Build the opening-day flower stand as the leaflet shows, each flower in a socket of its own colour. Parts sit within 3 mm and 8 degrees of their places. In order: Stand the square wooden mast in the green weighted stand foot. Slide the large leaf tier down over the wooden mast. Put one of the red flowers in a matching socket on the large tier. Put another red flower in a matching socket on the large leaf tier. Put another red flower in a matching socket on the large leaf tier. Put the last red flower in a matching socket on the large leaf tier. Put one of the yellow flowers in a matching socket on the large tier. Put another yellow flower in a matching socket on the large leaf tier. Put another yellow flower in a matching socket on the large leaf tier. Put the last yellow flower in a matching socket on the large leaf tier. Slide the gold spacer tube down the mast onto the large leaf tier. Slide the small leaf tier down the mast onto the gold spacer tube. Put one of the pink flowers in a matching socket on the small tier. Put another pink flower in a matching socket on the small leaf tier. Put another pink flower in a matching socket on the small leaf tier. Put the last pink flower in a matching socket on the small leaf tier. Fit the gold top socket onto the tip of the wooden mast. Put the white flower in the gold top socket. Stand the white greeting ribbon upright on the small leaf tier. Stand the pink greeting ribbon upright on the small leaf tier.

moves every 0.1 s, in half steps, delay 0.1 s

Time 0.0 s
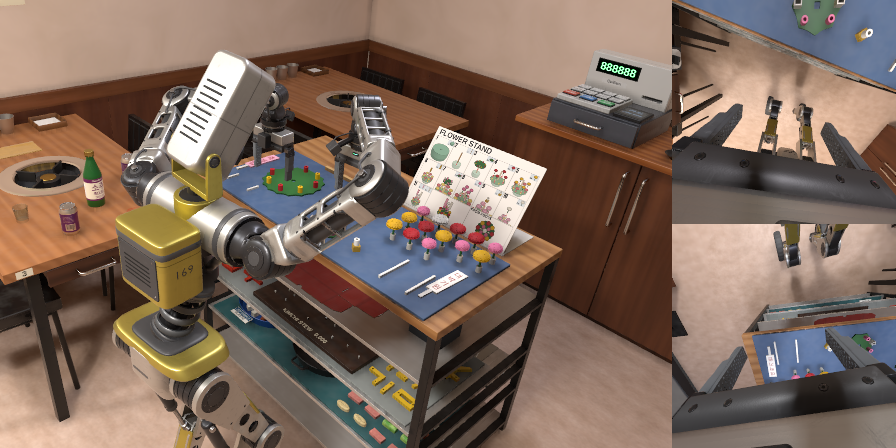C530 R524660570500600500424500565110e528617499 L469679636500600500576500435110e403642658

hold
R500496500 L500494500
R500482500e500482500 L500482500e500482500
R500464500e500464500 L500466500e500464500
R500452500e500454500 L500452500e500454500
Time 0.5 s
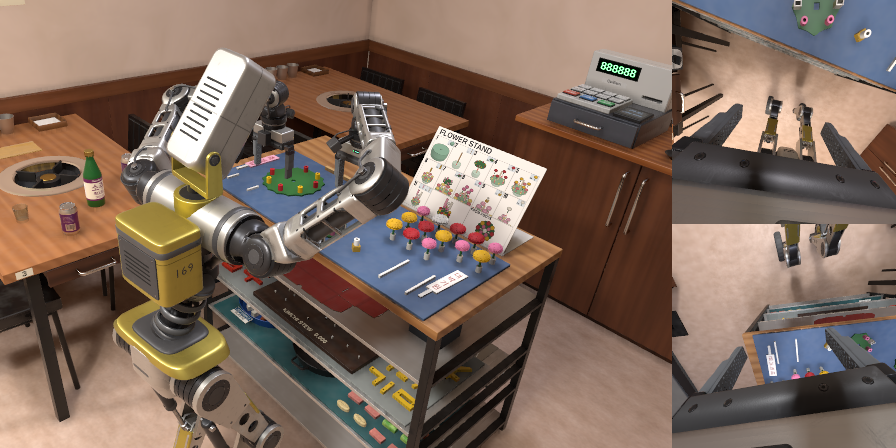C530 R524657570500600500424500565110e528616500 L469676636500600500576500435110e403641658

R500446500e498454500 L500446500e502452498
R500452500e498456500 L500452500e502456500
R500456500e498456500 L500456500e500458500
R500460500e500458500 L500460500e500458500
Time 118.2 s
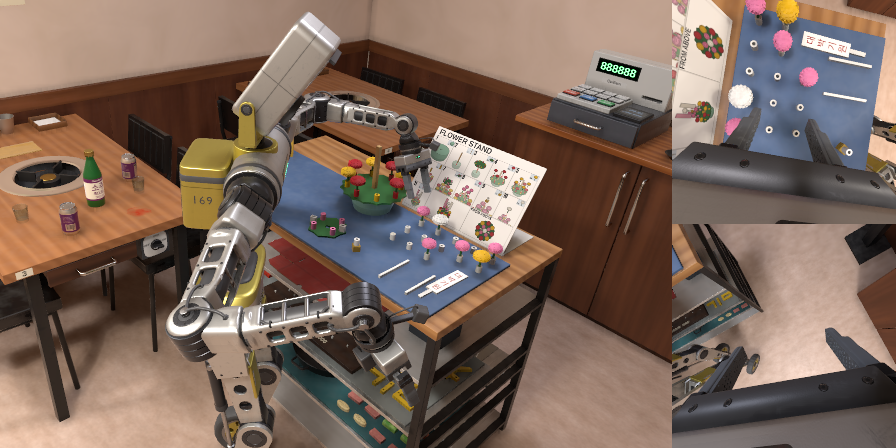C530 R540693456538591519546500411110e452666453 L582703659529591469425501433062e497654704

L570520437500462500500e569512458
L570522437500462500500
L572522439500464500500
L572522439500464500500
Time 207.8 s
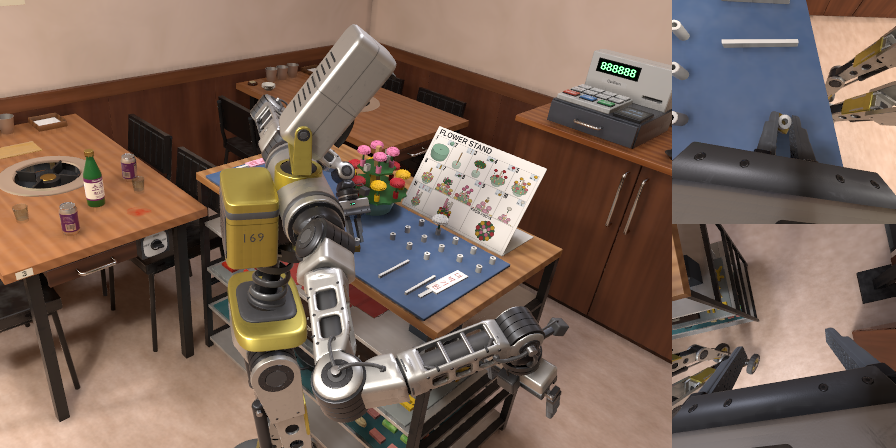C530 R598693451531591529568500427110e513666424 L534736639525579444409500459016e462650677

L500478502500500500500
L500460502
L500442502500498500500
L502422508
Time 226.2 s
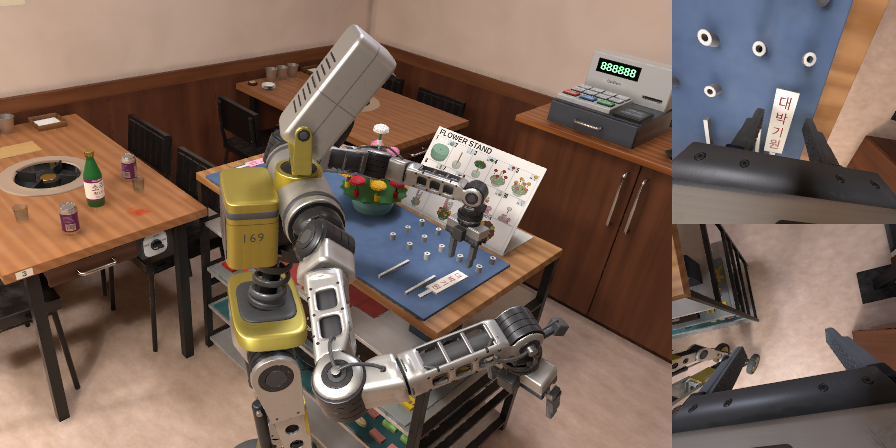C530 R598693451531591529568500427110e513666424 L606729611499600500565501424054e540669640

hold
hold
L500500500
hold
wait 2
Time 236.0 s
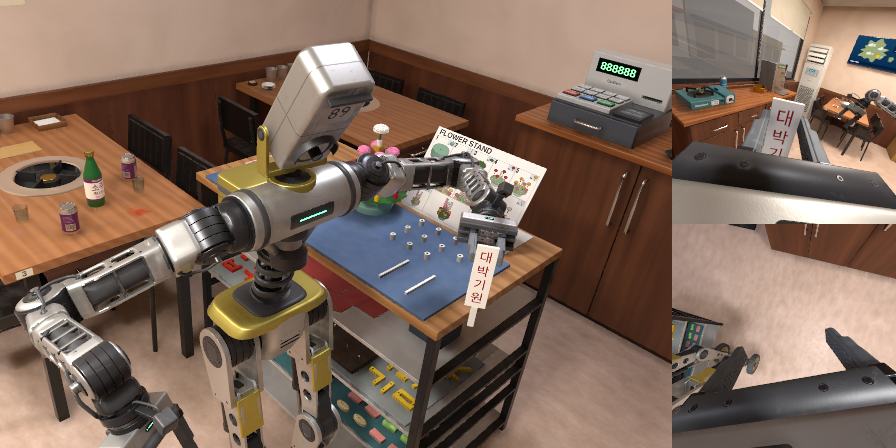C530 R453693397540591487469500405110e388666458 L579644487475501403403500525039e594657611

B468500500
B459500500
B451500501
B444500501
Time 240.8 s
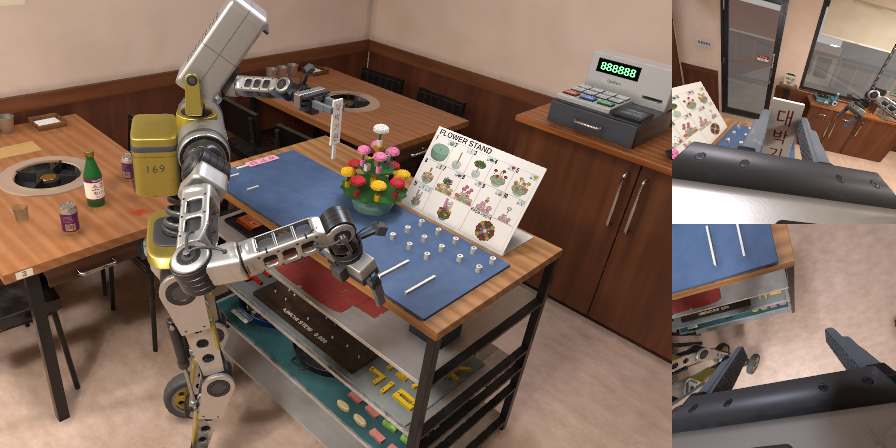C530 R528693523531591528567500426110e443666497 L513644677572501431431500428039e412657752

hold
L502490502
L507482505
L523480520
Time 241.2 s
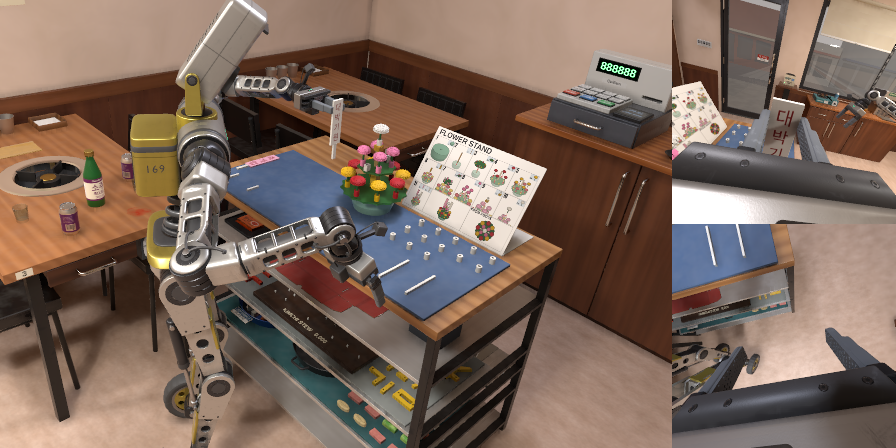C530 R528693523531591528567500426110e443666497 L513644678572501431431500428039e412657752

L541484536500498500500
L561488552
L573492562500496500500
L576496565
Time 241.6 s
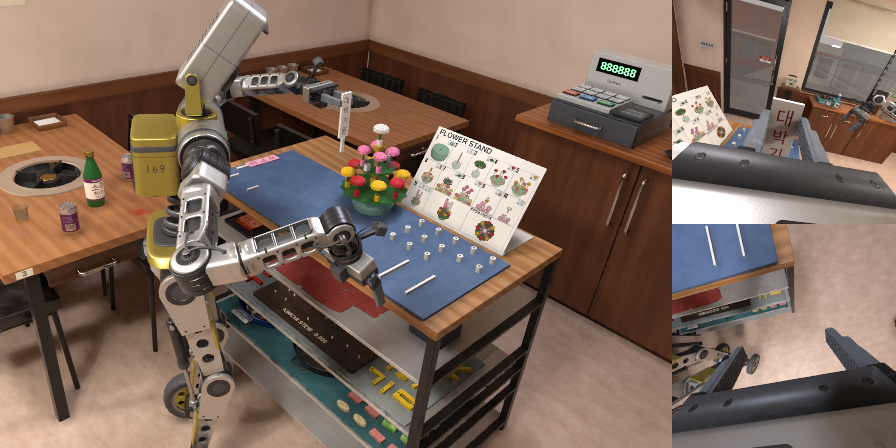C530 R528693523531591528567500426110e443666497 L521640684572501431431500428039e418660751

L571498562500496500500e552518486
L556508549e539512489
L540518534
L520522518
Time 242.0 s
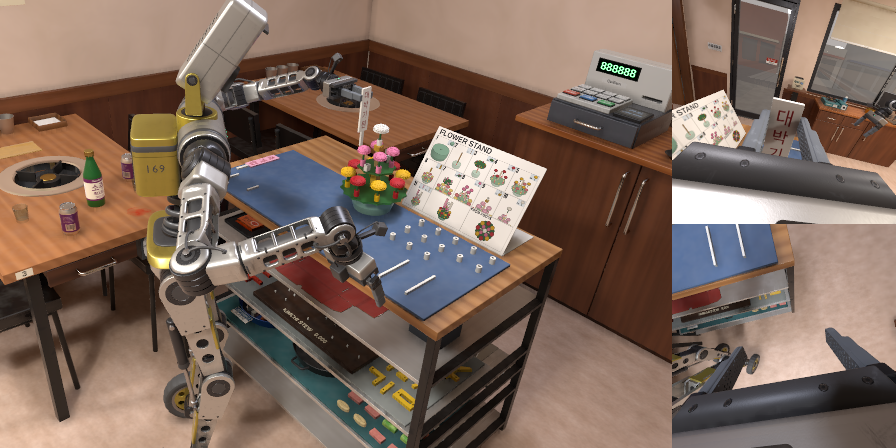C530 R528693523531591528567500426110e443666497 L536640697574501432432500426039e429664748

L508522507500498500500
L500514500
hold
hold
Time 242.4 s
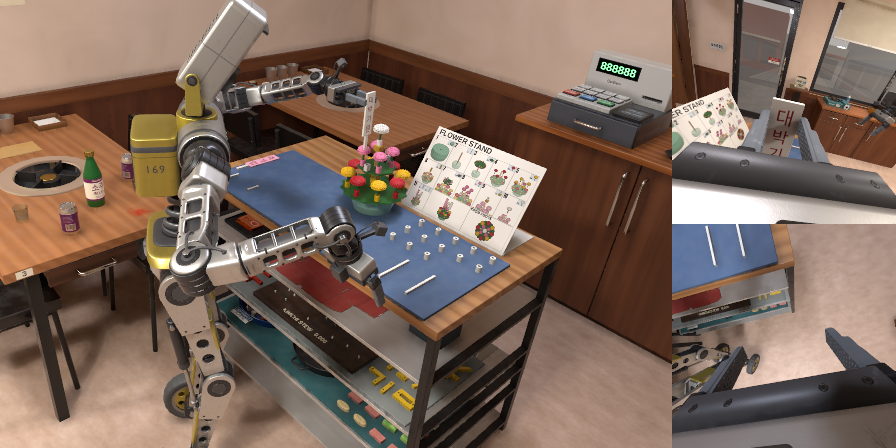C530 R528693523531591528567500426110e443666497 L538644699574501433433500426039e430667747

hold
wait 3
L502506502
L507512505500502500500
L511524506498504498500
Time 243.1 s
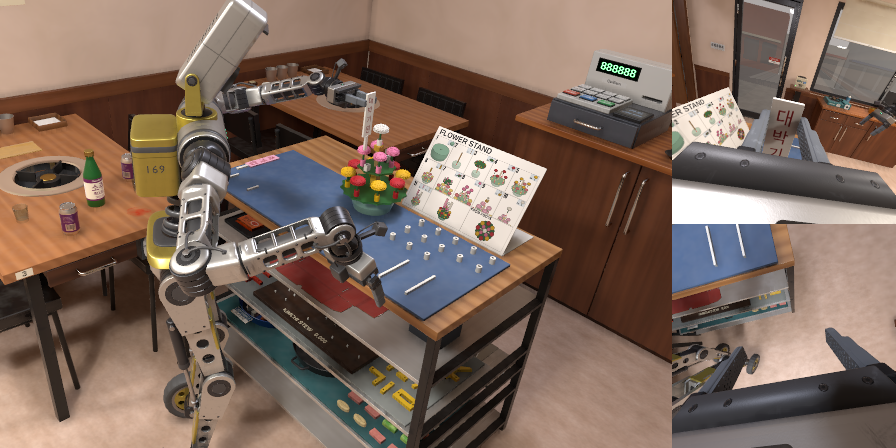C530 R528693523531591528567500426110e443666497 L539645700574501433433500426039e430668747

L516534507496504499500
L516542507
L511540504498502500500
L504530501
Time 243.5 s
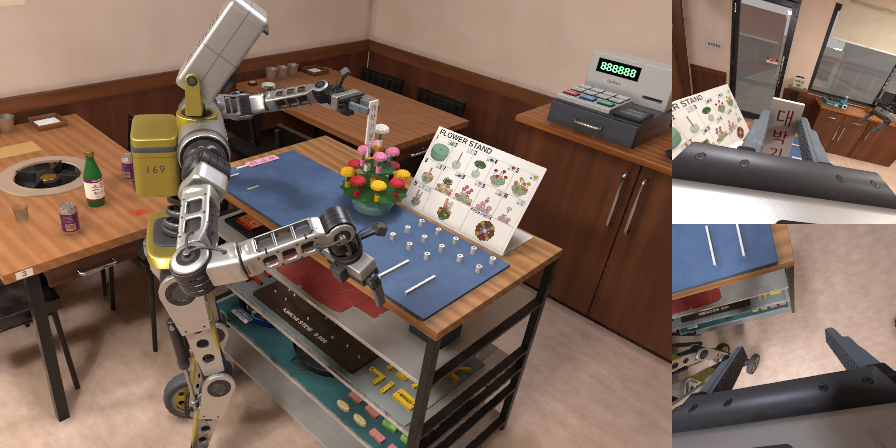C530 R528693523531591528567500426110e443666497 L542653701572499431431499428039e433673745

L502520502
L500510500
hold
hold
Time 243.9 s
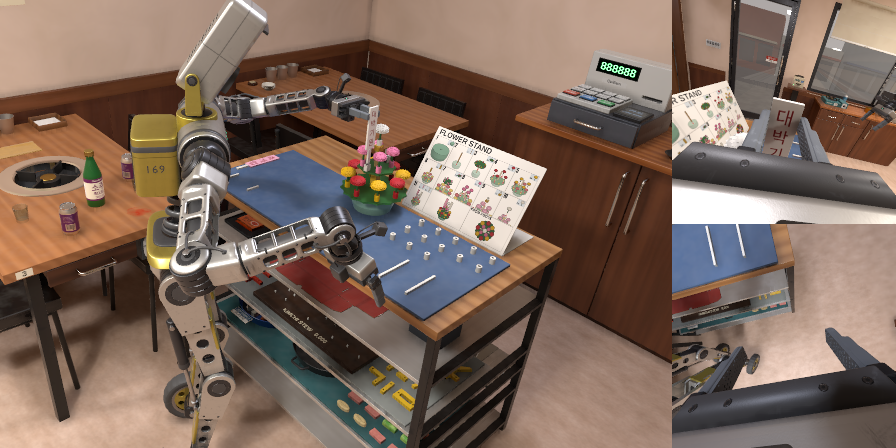C530 R528693523531591528567500426110e443666497 L542656701572499431431499428039e433675744

L500500500
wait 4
L498502498
L498504498
L498508500
L500510500
L500514500
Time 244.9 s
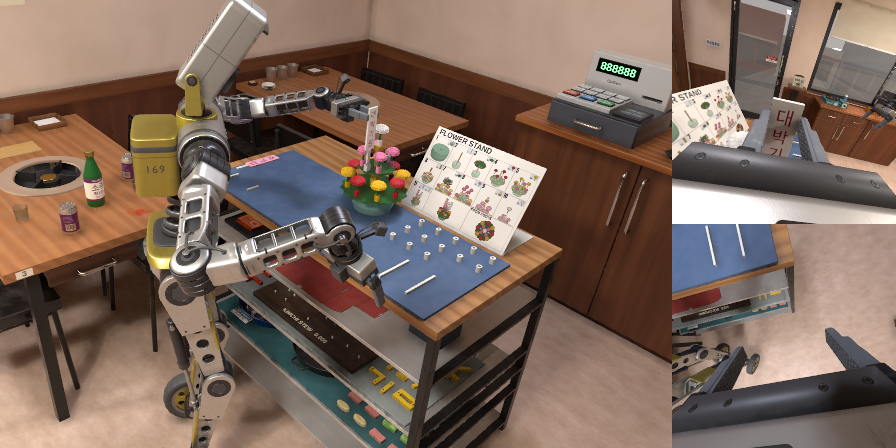C530 R528693523531591528567500426110e443666497 L542657701572499431431499428039e432675744

L502518500e498500500
L502522500500500502500e498500500
L500518500
L500514498
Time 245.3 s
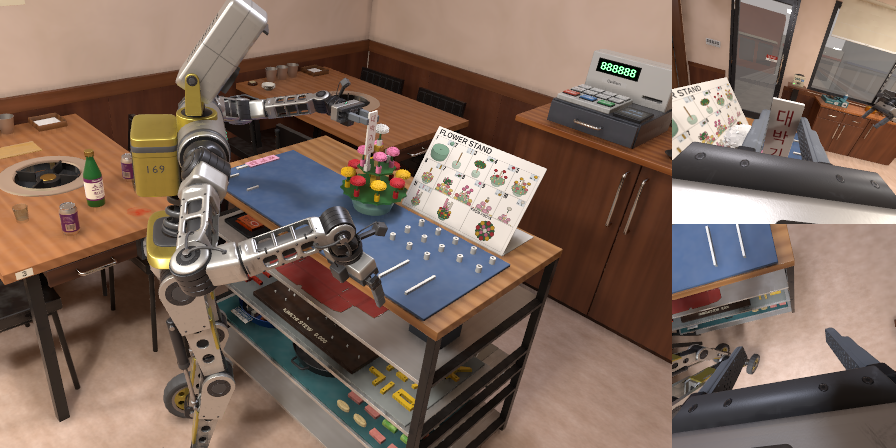C530 R528693523531591528567500426110e443666497 L542661701572499431431499428039e432676744

L500508498
hold
hold
hold
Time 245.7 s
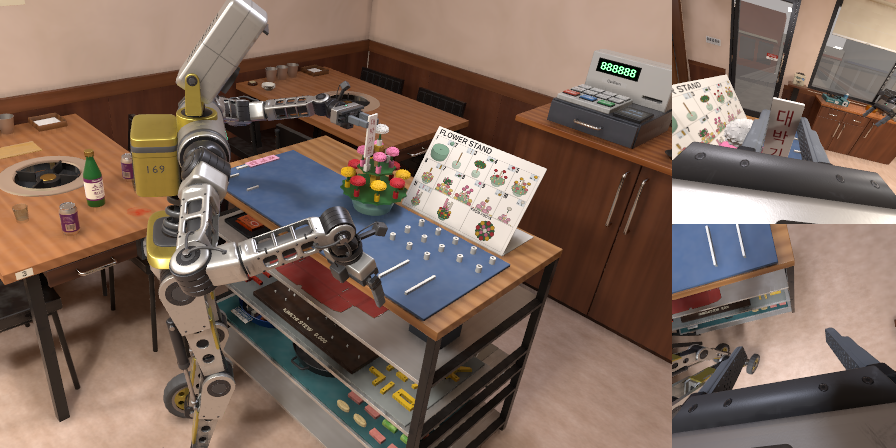C530 R528693523531591528567500426110e443666497 L542662701572499431431499428039e431677744

hold
hold
hold
L500500500500502500521
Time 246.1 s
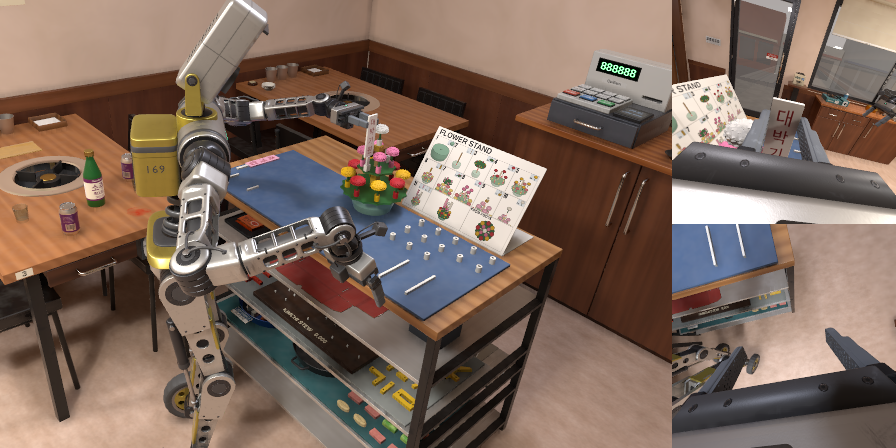C530 R528693523531591528567500426110e443666497 L542662700572500431431499428039e431677744

hold
L500500500500500500500
hold
hold
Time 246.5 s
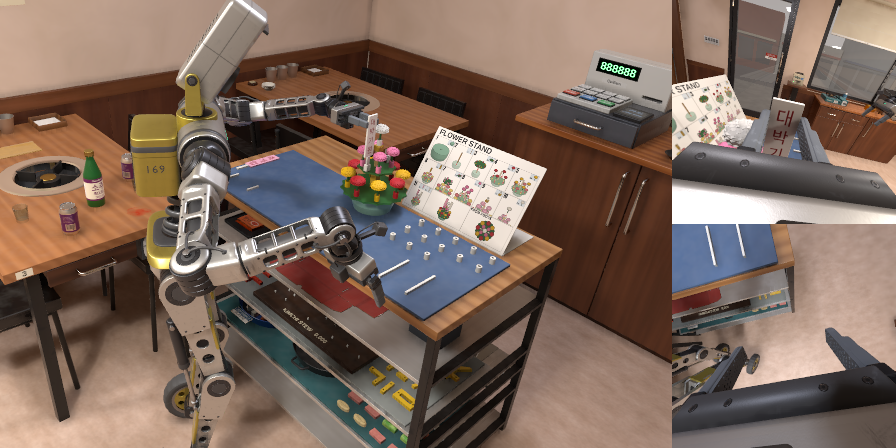C530 R528693523531591528567500426110e443666497 L542662701572499430430499428039e432677744

hold
hold
hold
L500500502
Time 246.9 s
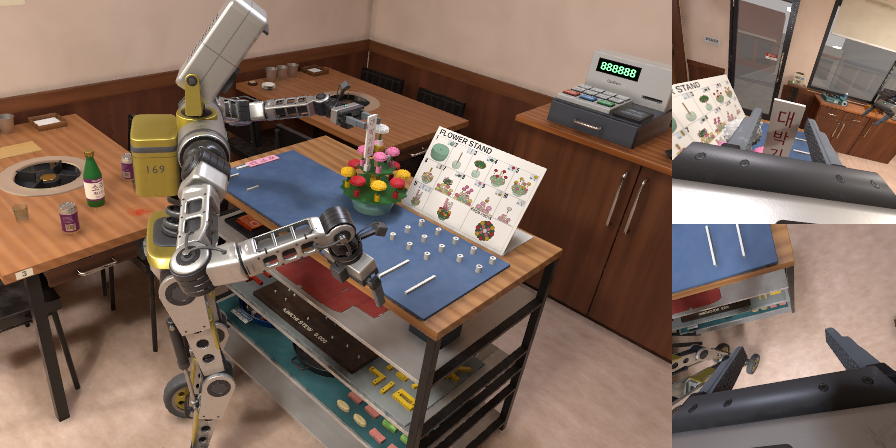C530 R528693523531591528567500426110e443666497 L542662700572500431431499428060e431677744

L497500505
L493498508
L484500512
L479500517
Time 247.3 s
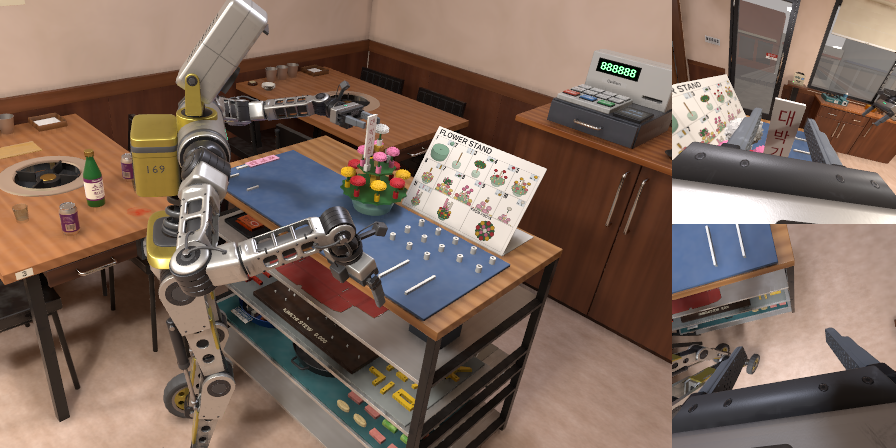C530 R528693523531591528567500426110e443666497 L541662701572500431431499428060e431677744

L481500516
L488500511
L495500505
hold
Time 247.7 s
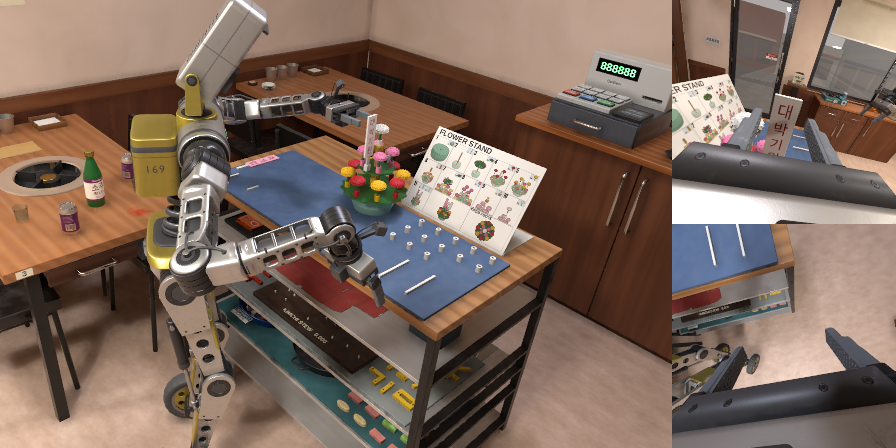C530 R528693523531591528567500426110e443666497 L537663705572500431431499428060e427676745

hold
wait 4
L498490500
L495484505500498502500
L489492515500494508500
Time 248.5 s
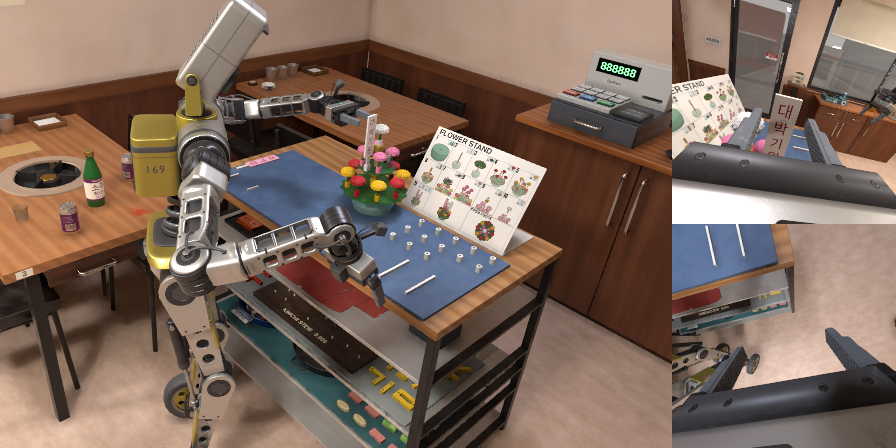C530 R528693523531591528567500426110e443666497 L537662705572500430430499428060e427676745

L479508525499490515500
L467524538500486520500
L460534550502482526494
L457540555500480529500
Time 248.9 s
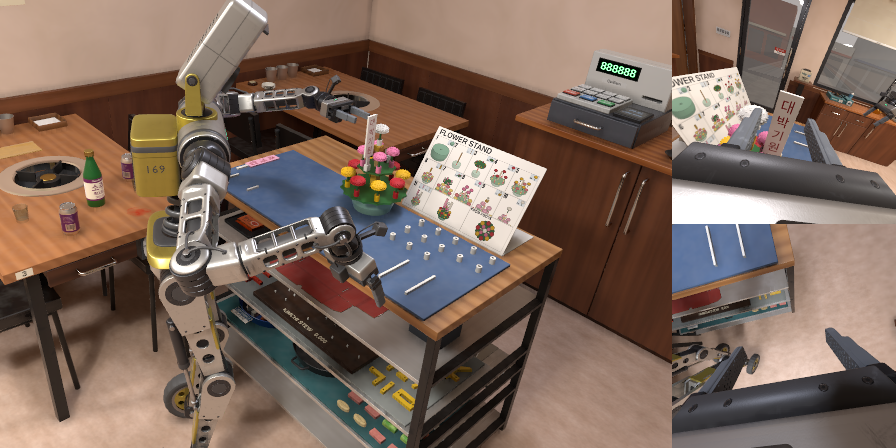C530 R528693523531591528567500426110e443666497 L533663710576507436436492423060e420671748

L455544555501480531500
L453546556501480531500
L451544558501480531500
L451544556501480531500
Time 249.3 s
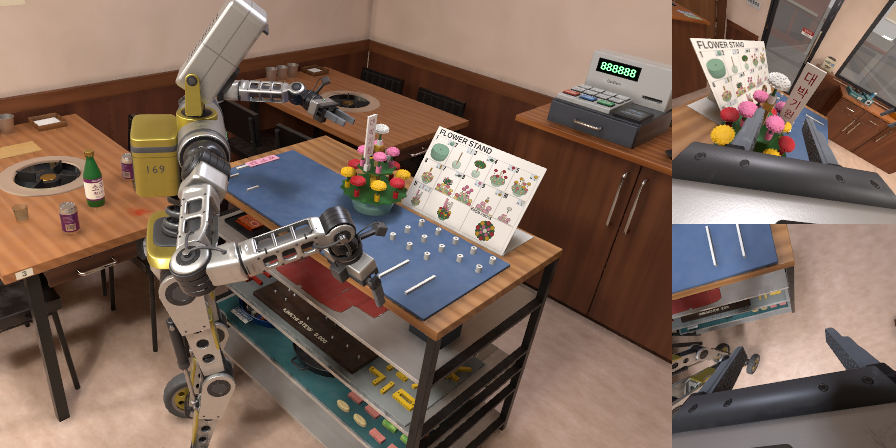C530 R528693523531591529567500426110e443666497 L523672722582525448452480415054e406659751

L451544556501480531500
L451544556501478531500
L449544558501478531500
L449544556501480531500
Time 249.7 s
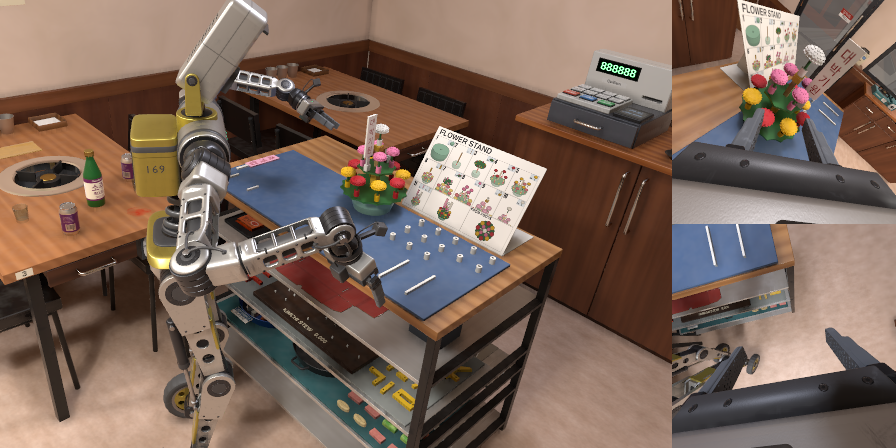C530 R528693523531591528567500426110e443666497 L513681734581543461471471409054e397647751

L449544556501480531500
L447544557501480531500
L447544557501480531500
L447542557501478531500e492476493
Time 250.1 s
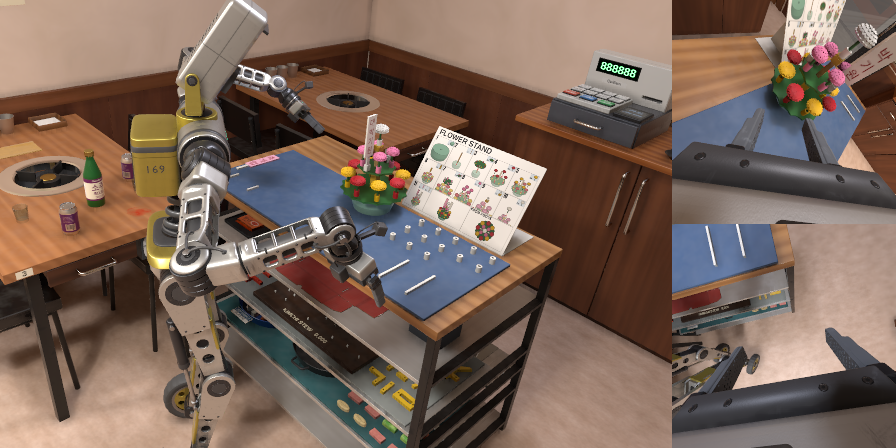C530 R528693523531591528567500426110e443666497 L502690746575561473492468406054e392637749

L447542557501478531500e497478495
L447542557501478531500
L447544555499480531500
L445542555501480531500
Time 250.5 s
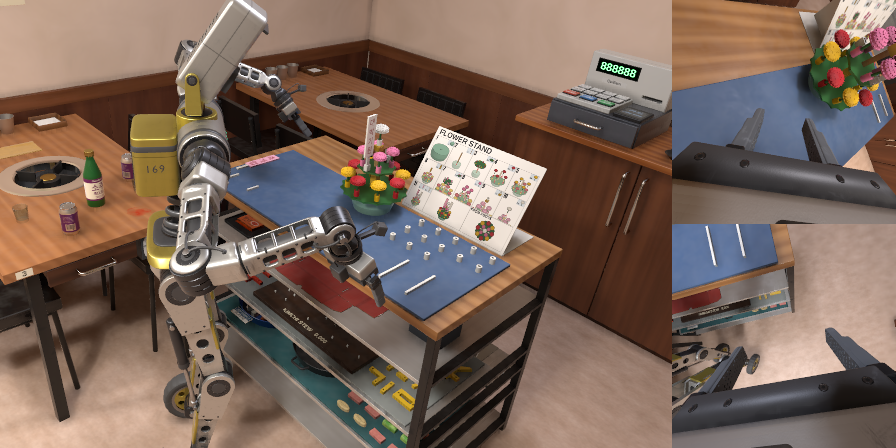C530 R528693523531591528567500426110e443666497 L490700758563576484515468406054e391632748

L445540555501480531500
L445540555501478531500
L445540555501478531500
L445540555501480531500
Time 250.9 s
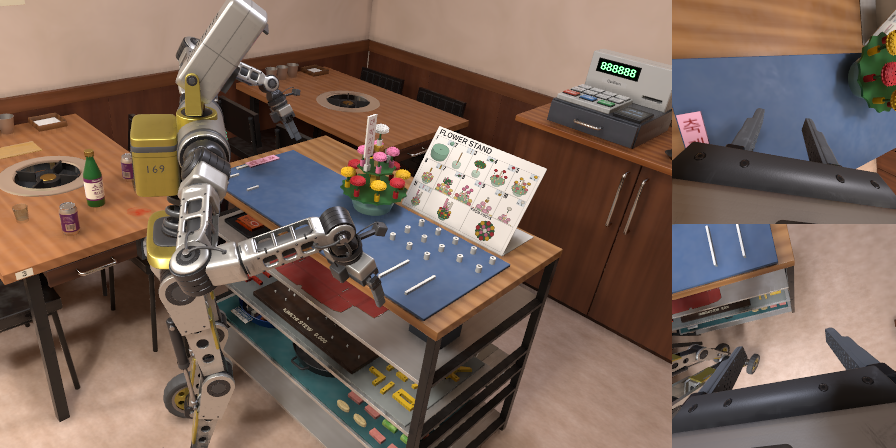C530 R528693523531591528567500426110e443666497 L479708770546589492535474410054e393630748

L444542553501480531500e522508507
L444542553501478531500
L444540553501478531500
L444538553501480531500
